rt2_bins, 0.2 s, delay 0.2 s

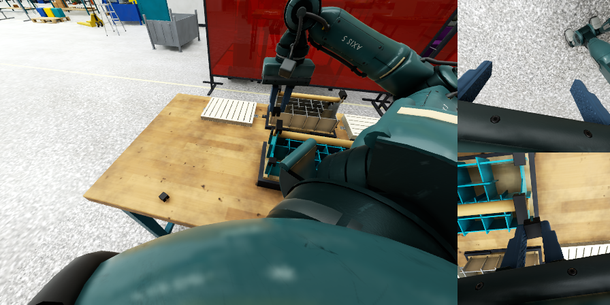R 301 -420 257, 0 0 -100, 73 68 0, 21. L 300 420 263, 1 0 -100, -63 -78 0, 110. Base. Head -41 48. Camera 89 -52 506, 51 -44 -74, -65 -76 0

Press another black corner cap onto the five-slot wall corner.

0 119 94 118 127 128 125 255 128 128 128 128 128 128 0 128 128 128 128 128
